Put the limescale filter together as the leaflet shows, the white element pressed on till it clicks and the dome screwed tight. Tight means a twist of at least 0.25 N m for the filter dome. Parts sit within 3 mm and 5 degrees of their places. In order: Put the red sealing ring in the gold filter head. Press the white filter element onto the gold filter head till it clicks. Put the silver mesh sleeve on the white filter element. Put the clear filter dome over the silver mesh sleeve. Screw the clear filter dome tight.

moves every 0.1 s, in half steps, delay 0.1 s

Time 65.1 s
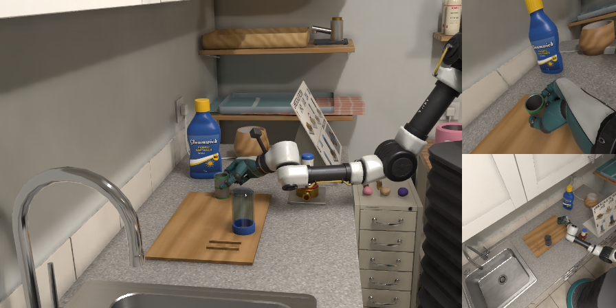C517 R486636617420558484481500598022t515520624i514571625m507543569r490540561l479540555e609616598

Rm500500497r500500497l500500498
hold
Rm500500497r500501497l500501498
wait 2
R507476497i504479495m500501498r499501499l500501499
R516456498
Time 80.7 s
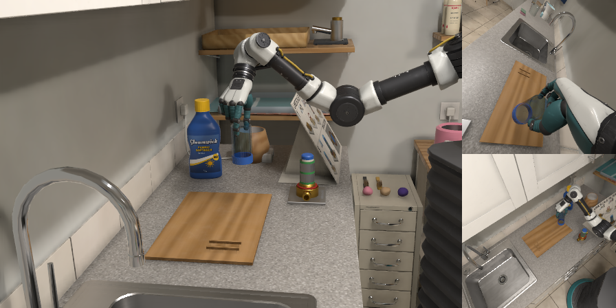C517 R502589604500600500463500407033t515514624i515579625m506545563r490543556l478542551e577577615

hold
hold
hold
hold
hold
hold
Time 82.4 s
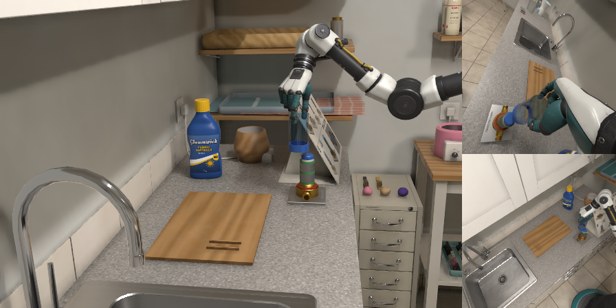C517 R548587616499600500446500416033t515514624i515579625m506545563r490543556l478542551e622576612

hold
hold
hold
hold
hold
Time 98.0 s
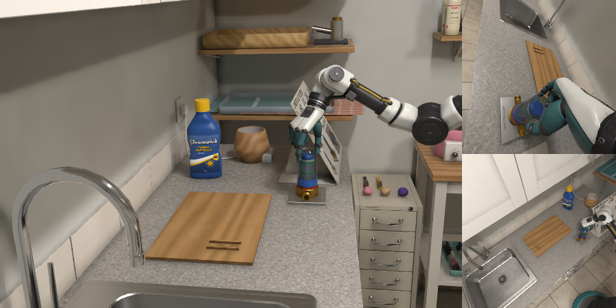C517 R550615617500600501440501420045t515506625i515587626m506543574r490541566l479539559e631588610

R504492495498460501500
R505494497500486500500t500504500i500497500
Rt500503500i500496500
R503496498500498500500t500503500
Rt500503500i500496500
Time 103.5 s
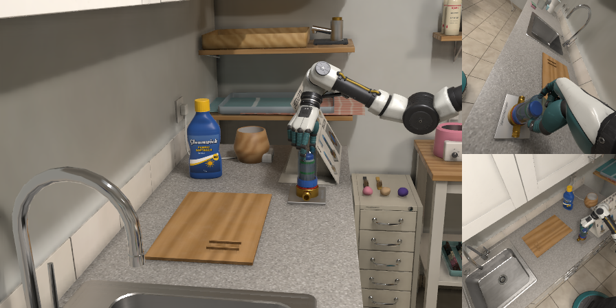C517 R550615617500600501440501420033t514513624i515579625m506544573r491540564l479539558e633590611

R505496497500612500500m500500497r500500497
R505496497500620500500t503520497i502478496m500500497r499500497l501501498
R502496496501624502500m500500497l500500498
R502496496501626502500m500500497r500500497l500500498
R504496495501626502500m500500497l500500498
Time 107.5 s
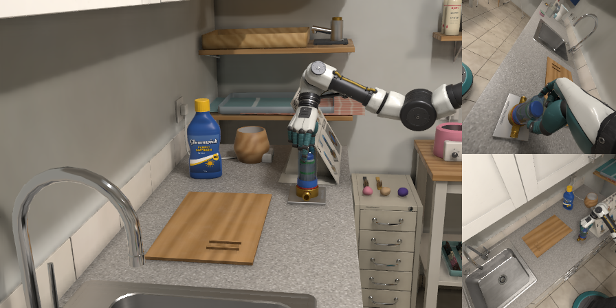C517 R550616617500600500463500407037t515511624i515582625m506543574r490540566l479539559e627583609

R503496498500498500500t500499500i500495500
R502496499500516500500t500503500
R502496499500550500500t500511499i501489499m500500497r500500498l500501498
R504496499500580500500t501520497i502482497r500500497l501500497
R503496498500600500500t502521497i502481496m500500497r500500497l501500497
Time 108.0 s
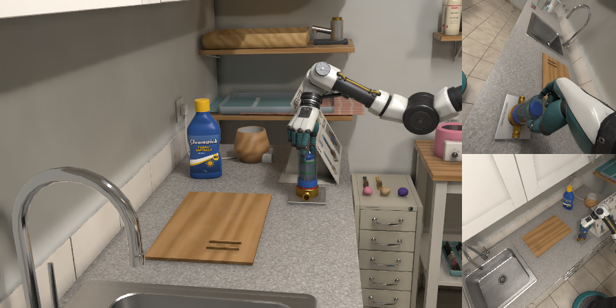C517 R550616617500600500440500420033t514513624i515579625m506544572r490540564l479539558e633590611

R503496498500608500500t503521497i502478496m500500497r500500497l501501498
R502496496501612502500m500500497r500500497l501500498
R502496496501614502500m500500497r500500497l500500498
R502496496500614500500m500500497r500500497l500500498
R503496498500614500500
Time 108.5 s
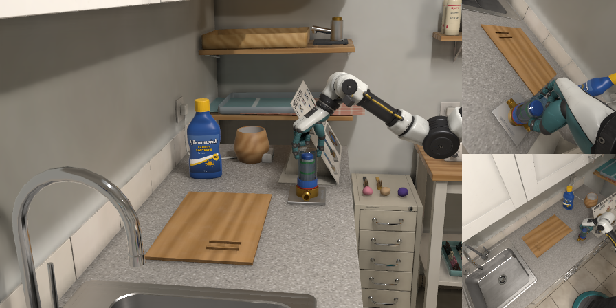C517 R550616617500600499400500497032t514514624i515580625m506544567r490540560l479540554e642605602

R503498498502614499500m500500497r500501497l500501498
R505498497502612499500
R505498497502612499500
R505498497502614499500m500501498r499501499l500501499
R505498497502614496500
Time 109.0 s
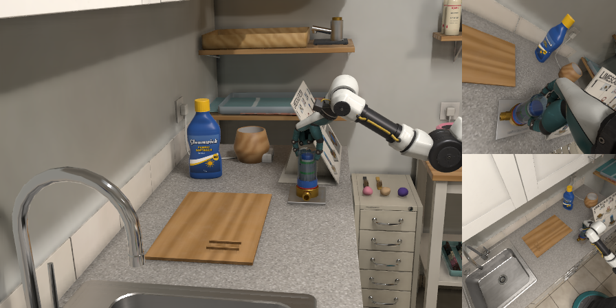C517 R550616617498600499437500578032t516515624i515580625m507544564r490541557l478541552e636605583

R504498495502614496500
R504498495501614497500r500501499
R504496495501604497500t500514498i501484498
R505496497501568497500t500504500i500495500
Rt500499500i500501500r500499500
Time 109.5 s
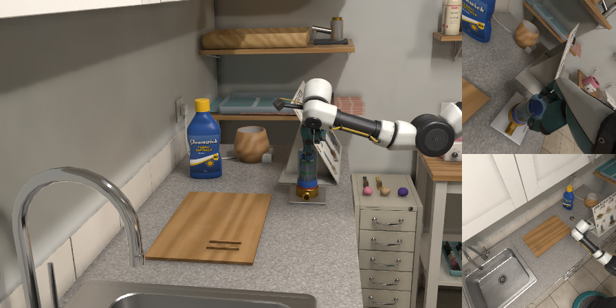C517 R550616617500600500515500599033t516514624i515580626m507545563r490542556l478542551e622590576

R505498497500504500500t500497500i500503500
R505498497500488500500t500494500i500505500m500500501r500499501l500500501
R502496496500450500500t499492500i500507500m500499505r500500503l500500503
R501496497500412500500t499495500i500504500m500500506r500499504l500499503
R503496498500388500500m500500506r500499507l501497504
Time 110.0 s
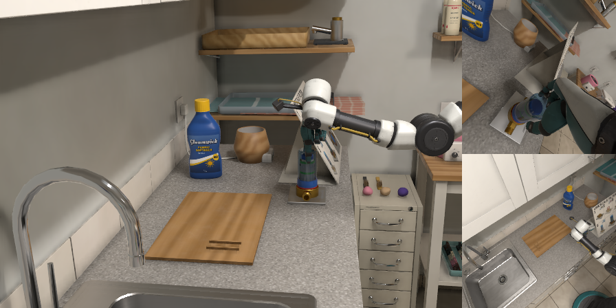C517 R550616617500600500490500600045t516506624i515588626m507544567r490541559l478541554e627596577

R504496499500382500500m500500506l501498505
R502494499501380502500m500499505r500500504
R502496499501380502500r500500502
R501496497500378500500l500500501
R501496497500378500500r500500501l500500501
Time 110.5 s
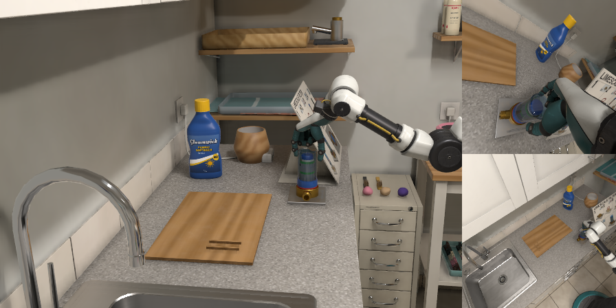C517 R550616617500600500412500547045t515506624i515588626m506543574r490540565l479539559e639607590

R501494497500380500500
R503496498498386501500t500504500i500496500
R503494498498422501500
R503496498497462499500t500504500i500496500
Rt500504500i500496500
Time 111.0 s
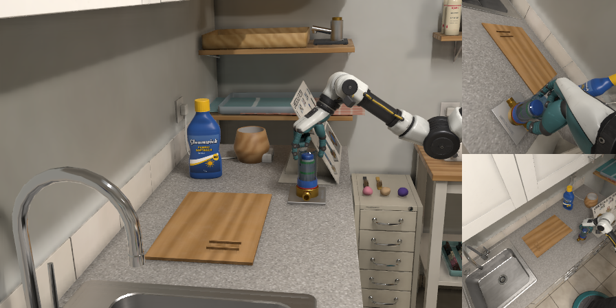C517 R550616617500600501403500475039t515509624i515584626m506543574r490540566l478539559e642602606

Rt500504500i500496500
Rt500504500i500496500
Rt500503500i500501500
Rt500499500i500499500
R502496499500514500500t500509499i501489499m500500499r500500499l500500499
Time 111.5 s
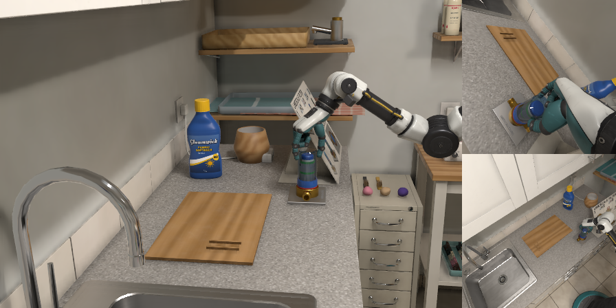C517 R550616617500600500403500474035t516513624i515583626m506543574r490540566l478539559e642602607

R502496499500540500500t501520497i502478497m500500497r500500497l501500497
R503496498501560502500t502528494i503470494
R503496498501570502500i502472494m500500497r500500497l501501497
R503496498501566502500t503529494i502470493m500500497r500500497l501501498
R503496498500556500500m500500497r500500497l500500498
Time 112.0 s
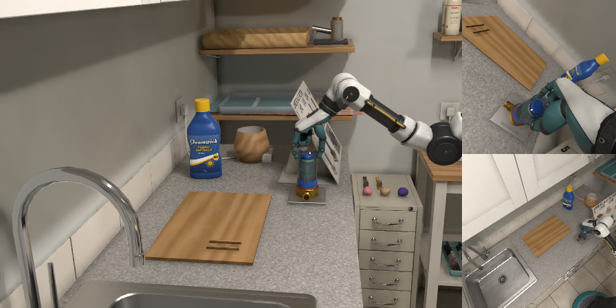C517 R550616617500600500402500517031t513516624i517580626m507543570r490540562l479540556e642606598

R503496498500546500500t505528494m500500497r500500497l500500498
R503496501502542499500m500500497r500500497l500500498
R503496501502536499500t509528493m500500497l500501498
R504496499502526499500
R503496498500492500500t510528493m500501498r500501498l500501498
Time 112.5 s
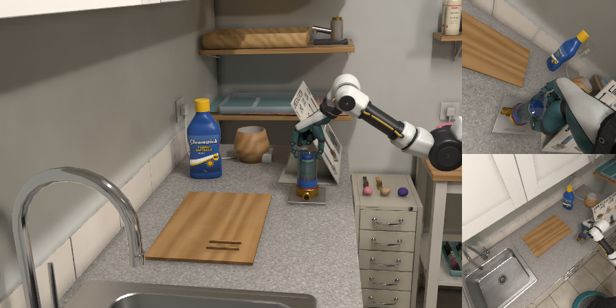C517 R550616617500600500412500547031t511516624i518580626m507543565r490540558l479540553e640607590

hold
Rt512528494m500501498r500501499l500501499
hold
Ri500470493r499502499
R502496496
R502496496500504500500
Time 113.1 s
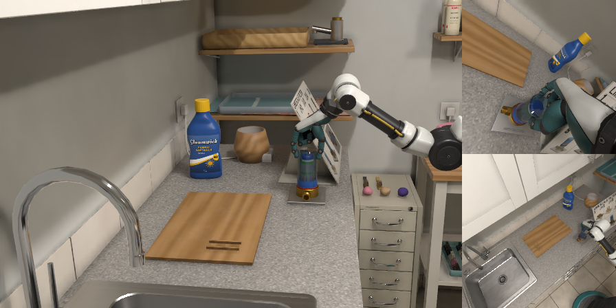C517 R550616617500600500408500540032t513516624i516580626m507545563r490542556l478542551e640607592

R503496498500500500500
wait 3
Rt511529493
Rt509523495i501476495
Rt503509499i500491499
Rt500499500i500501500
Rt500497500i500503500
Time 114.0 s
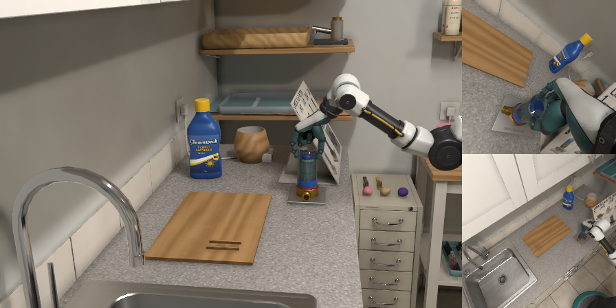C517 R550616617500600500408500539033t513515624i516582625m507545563r490543556l478542551e640607592

Rt501495500i500504500
Rt502484500i500513500m500499505r500498503l500500502
Rt501487500m500499506r500498506l500499504
Rt501492500i500505500m500500507r500498506l501497504
Rt501499500i500498500m500500506r500500502l501498505
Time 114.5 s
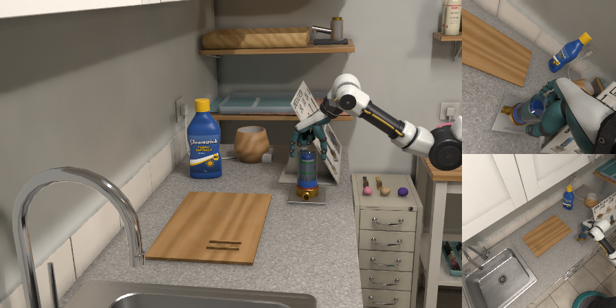C517 R550616617500600500408500540054t514500624i516595626m507544569r490540561l478540555e640607592

Rm500500505r500500502l500500503
R502492499t500501500r500500502l500500503
R502478499r500499503
R503458498r500500502
R509440496495502503500m500500501r500500502l501500501
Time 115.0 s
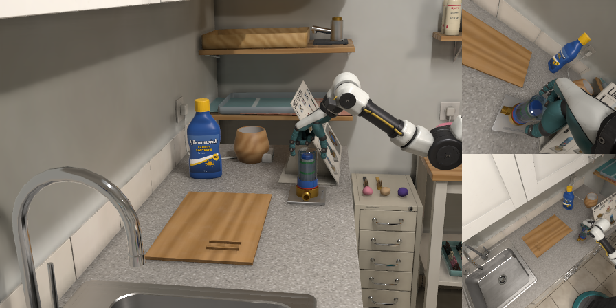C517 R550613617500600500408500540052t515501624i516592626m507544574r490540565l478539559e639606592

R518432495487502506500
R531438493478504510500
R540446491471506515500
R548454491467508516500
R546458490465506517500
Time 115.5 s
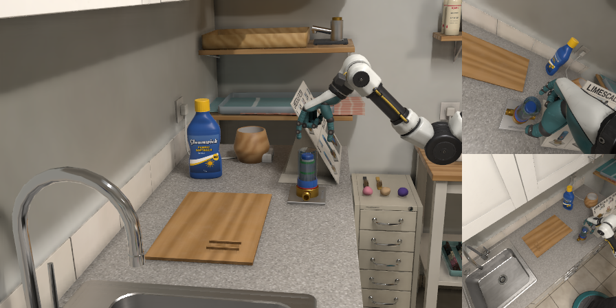C517 R557600615490598483410499543052t515501624i516592626m507544574r490540566l479539560e643605602

R539466490470504513500
R530474491475504510500
R517484493
hold
R501496494498500501500
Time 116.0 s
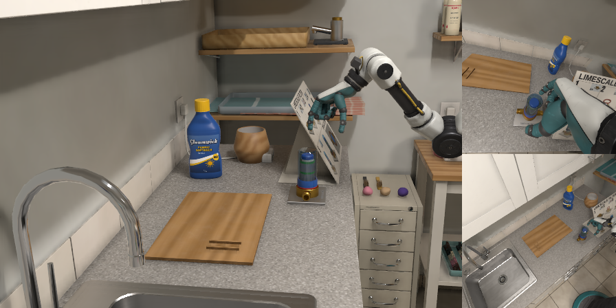C517 R562595613483593467411500546052t515501624i516592626m507544574r490540566l479539560e652605614

R501496497
hold
hold
hold
hold
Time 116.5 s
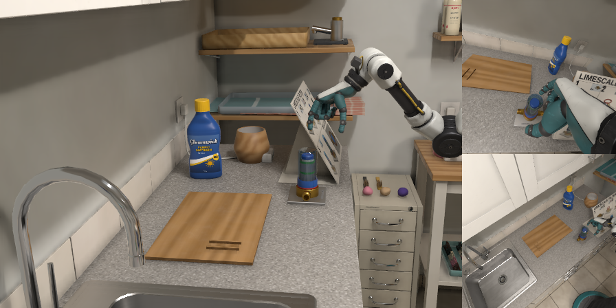C517 R562594613482593467411500546052t515501624i516592626m507544574r490540566l479539560e652605615

hold
hold
hold
hold
hold
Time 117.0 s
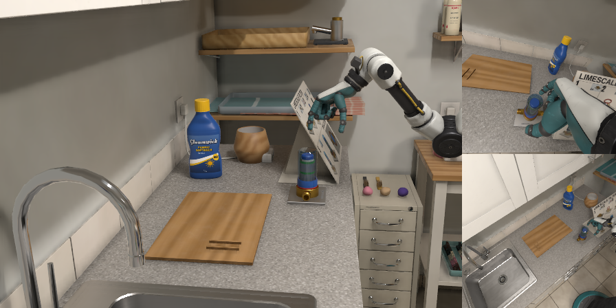C517 R562595613482593467411500546052t515501624i516592626m507544574r490540566l479539560e652605615

hold
hold
hold
hold
hold
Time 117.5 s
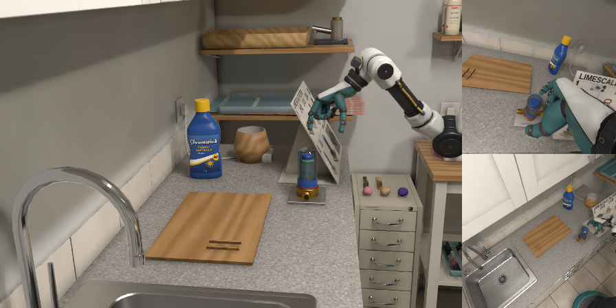C517 R562595613482593467411500546052t515501624i516592626m507544574r490540566l479539560e652605615

done
